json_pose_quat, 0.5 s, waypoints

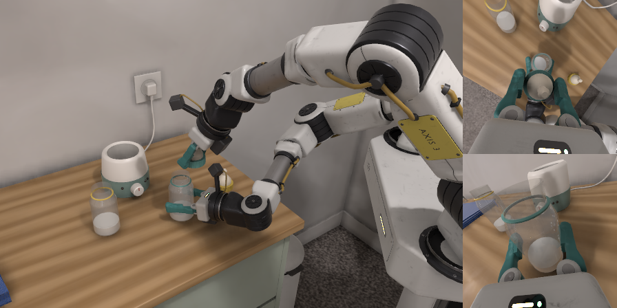R 580 -51 926, 95 -26 -16, -26 -97 0, 60. L 540 -26 1068, 46 -19 -87, -39 -92 0, 45. Camera 367 695 1531, 11 -84 -53, -99 -15 4
{"right": {"position": [0.580, -0.051, 0.926], "rotation": [0.084, 0.754, -0.100, 0.644], "gripper": 0.060}, "left": {"position": [0.540, -0.026, 1.068], "rotation": [0.050, 0.947, -0.194, 0.253], "gripper": 0.045}}

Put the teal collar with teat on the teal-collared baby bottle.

{"right": {"position": [0.580, -0.051, 0.925], "rotation": [0.083, 0.754, -0.101, 0.643], "gripper": 0.051}, "left": {"position": [0.534, -0.033, 1.059], "rotation": [0.052, 0.945, -0.201, 0.252], "gripper": 0.036}}
